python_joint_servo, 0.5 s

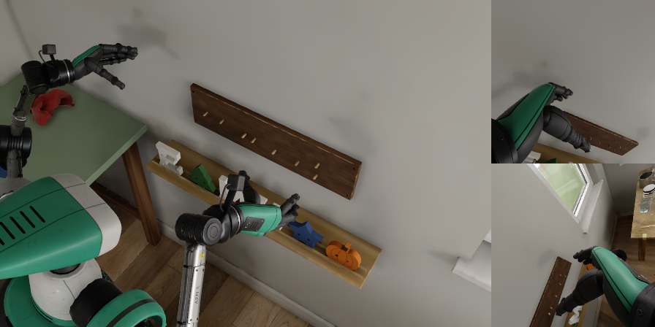R joints 40 126 27 105 113 -76 128, 429 -305 567, 77 52 -37, 40 -84 -36, 96, tips 15 -12 123, 21 106 124, 4 106 125, -13 107 122, -28 104 102. L joints 91 63 -16 117 73 -80 98, 493 235 524, 56 -76 -34, -83 -55 -13, 96, tips 15 12 123, 21 -106 124, 4 -106 125, -13 -107 122, -28 -104 102. Torso joints 171. Base. Camera -54 -694 1428, 45 42 -78, 68 -73 0
right.servo_j([0.698, 2.200, 0.467, 1.835, 1.970, -1.325, 2.234])
right.gripper.move(0.096)
right.move_thumb(0.015, -0.012, 0.123)
right.move_index(0.021, 0.106, 0.124)
right.move_middle(0.004, 0.106, 0.125)
right.move_ring(-0.013, 0.107, 0.122)
right.move_little(-0.028, 0.104, 0.102)
left.servo_j([1.584, 1.103, -0.287, 2.037, 1.267, -1.404, 1.717])
left.gripper.move(0.096)
left.move_thumb(0.015, 0.012, 0.123)
left.move_index(0.021, -0.106, 0.124)
left.move_middle(0.004, -0.106, 0.125)
left.move_ring(-0.013, -0.107, 0.122)
left.move_little(-0.028, -0.104, 0.102)
torso.move(0.171)
base.move(0.000, 0.000, 0.000)

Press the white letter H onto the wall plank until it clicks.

right.servo_j([0.700, 2.200, 0.467, 1.837, 1.970, -1.325, 2.235])
left.servo_j([1.581, 1.105, -0.284, 2.039, 1.269, -1.403, 1.717])
base.move(-0.003, -0.003, 0.058)
